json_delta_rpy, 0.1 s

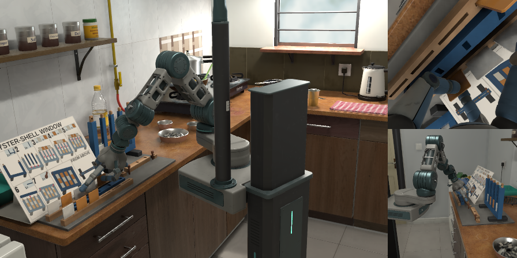R 389 365 874, 47 17 -87, 81 29 50, 0, tips 0 5 147, 126 0 136, 0 20 158, -127 0 135. Base. Camera -1015 1099 1548, 73 -62 -30, -66 -75 -4

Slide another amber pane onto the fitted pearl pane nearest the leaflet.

{"arm": {"position": {"x": 0.0, "y": 0.1, "z": 0.6}}}
